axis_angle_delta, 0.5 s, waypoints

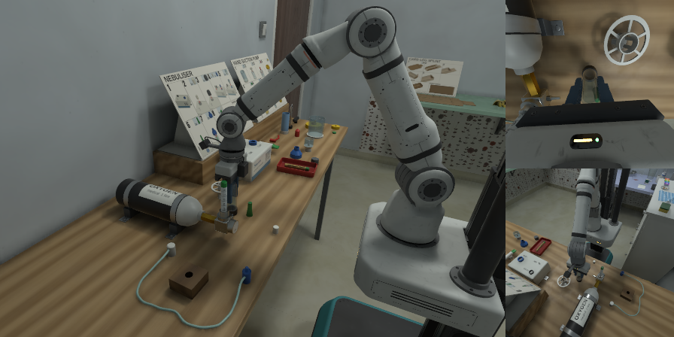R 542 154 61, 0 -1 -100, 5 -100 1, 28. Camera 192 828 532, 35 -82 -45, -91 -41 4

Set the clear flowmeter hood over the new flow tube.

position: 0.0 0.0 8.8; rotation: 0.04 -0.06 1.00 4.0; gripper: 0.0
